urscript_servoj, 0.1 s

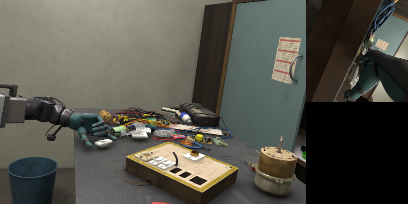R joints 1 79 49 -79 -61 15, 638 -217 782, -20 -93 -31, 98 -21 -1, 61, tips 15 -8 122, 16 101 119, 7 36 86, -9 31 77, -19 32 69. Torso joints 457. Camera -120 -817 1158, 85 48 -23, 51 -86 10
servoj([0.0237, 1.3836, 0.049, -1.3812, -1.0623, 0.2628])
rq_move(87)
set_thumb([0.015, -0.008, 0.122])
set_index([0.016, 0.101, 0.119])
set_middle([0.007, 0.036, 0.086])
set_ring([-0.009, 0.031, 0.077])
set_little([-0.019, 0.032, 0.069])
set_torso([0.457])

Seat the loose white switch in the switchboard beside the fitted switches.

servoj([0.0242, 1.3914, 0.048, -1.3637, -1.0601, 0.2572])
rq_move(89)
set_thumb([0.015, -0.008, 0.121])
set_middle([0.007, 0.036, 0.087])
set_ring([-0.009, 0.031, 0.078])
set_little([-0.018, 0.032, 0.070])
